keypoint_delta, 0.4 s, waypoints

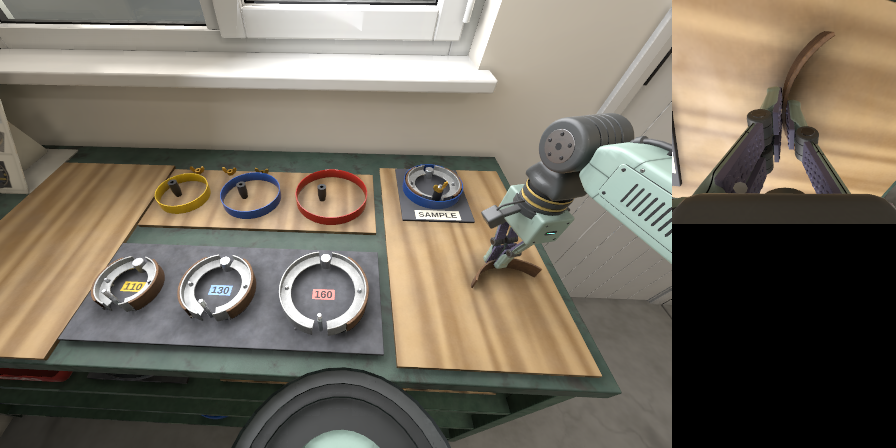R 309 450 318, 0 100 0, 18 0 -98, 3. Base. Camera 492, 0 74 67, 100 0 0

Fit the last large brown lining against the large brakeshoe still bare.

R492434499500499495499499505 B500500500
